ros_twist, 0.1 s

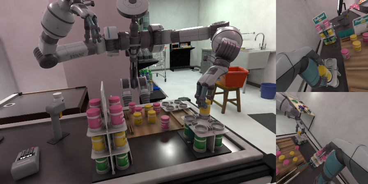R 599 -302 488, 0 0 -100, 91 41 0, 119, tips 21 -14 152, 30 130 154, 6 130 155. L 826 179 174, -1 -2 -100, -47 88 -2, 38, tips 21 -28 154, 30 -87 155, 6 -86 154. Camera 1427 -241 469, -93 17 -31, 20 98 -7

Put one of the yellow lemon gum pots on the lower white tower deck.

right_twist: {linear: {x: 0.001, y: 0.001, z: 0.000}, angular: {x: 0.00, y: 0.00, z: 0.00}}
right_gripper: {position: 0.119}
right_thumb: {thumb_x: 0.000, thumb_y: 0.000, thumb_z: 0.000}
right_index: {index_x: 0.000, index_y: 0.000, index_z: 0.000}
right_middle: {middle_x: 0.000, middle_y: 0.000, middle_z: 0.000}
left_twist: {linear: {x: 0.002, y: -0.001, z: -0.042}, angular: {x: 0.00, y: 0.00, z: 0.00}}
left_gripper: {position: 0.024}
left_thumb: {thumb_x: 0.000, thumb_y: 0.000, thumb_z: 0.000}
left_index: {index_x: 0.000, index_y: 0.000, index_z: 0.000}
left_middle: {middle_x: 0.000, middle_y: 0.000, middle_z: 0.000}
